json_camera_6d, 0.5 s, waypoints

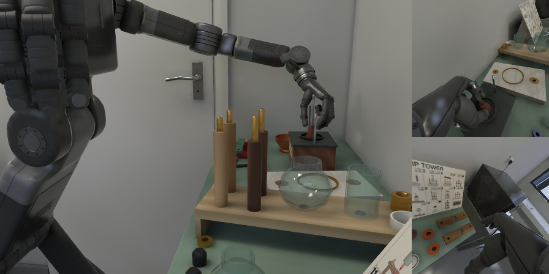R -110 -43 277, 2 96 27, 36 24 -90, 96, tips 15 -12 123, 21 106 124, 4 106 125, -13 107 122, -28 104 102. L 312 -40 1031, -23 97 -2, -73 -16 67, 26, tips 15 -26 124, 23 -67 126, 6 -67 125, -10 -40 66, -22 -39 59. Base. Camera 377, -3 -96 -26
{"right": {"position": [-0.110, -0.043, 0.277], "rotation": [0.931, -0.118, 0.345, 0.363, 0.240, -0.900], "gripper": 0.096, "thumb": [0.015, -0.012, 0.123], "index": [0.021, 0.106, 0.124], "middle": [0.004, 0.106, 0.125], "ring": [-0.013, 0.107, 0.122], "little": [-0.028, 0.104, 0.102]}, "left": {"position": [0.312, -0.040, 1.031], "rotation": [-0.646, -0.174, -0.744, -0.727, -0.160, 0.668], "gripper": 0.026, "thumb": [0.015, -0.026, 0.124], "index": [0.023, -0.067, 0.126], "middle": [0.006, -0.067, 0.125], "ring": [-0.010, -0.040, 0.066], "little": [-0.022, -0.039, 0.059]}, "base": [0.000, 0.000, 0.000]}

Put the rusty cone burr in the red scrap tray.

{"right": {"position": [-0.110, -0.043, 0.277], "rotation": [0.931, -0.118, 0.345, 0.364, 0.240, -0.900], "gripper": 0.096, "thumb": [0.015, -0.012, 0.123], "index": [0.021, 0.106, 0.124], "middle": [0.004, 0.106, 0.125], "ring": [-0.013, 0.107, 0.122], "little": [-0.028, 0.104, 0.102]}, "left": {"position": [0.312, -0.028, 1.035], "rotation": [-0.645, -0.172, -0.745, -0.728, -0.159, 0.667], "gripper": 0.007, "thumb": [0.016, -0.043, 0.121], "index": [0.023, -0.056, 0.124], "middle": [0.006, -0.058, 0.123], "ring": [-0.010, -0.040, 0.064], "little": [-0.021, -0.039, 0.057]}, "base": [0.000, 0.000, 0.000]}
